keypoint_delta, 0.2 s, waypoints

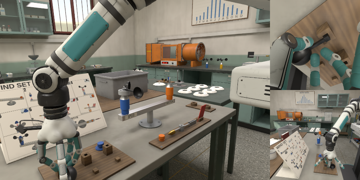R -221 318 457, 0 100 0, 74 0 67, 21, tips 0 -18 147, 108 -35 134, 11 15 146, -11 15 147, -112 -36 129. Base. Camera 380, -1 22 97, 100 3 0

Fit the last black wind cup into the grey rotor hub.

R500509500502500503495501497t500504500i505498495m499498500r502497500l500500500 B500500500
